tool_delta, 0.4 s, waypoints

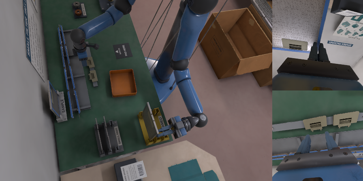R -203 1028 655, 0 100 0, 33 0 -95, 50. L 210 880 188, -95 -1 -32, 32 0 -95, 9. Base. Camera 1082, 11 90 41, 99 -12 0

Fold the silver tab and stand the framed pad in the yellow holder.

R500500500 L537500499500500500491 B500500500
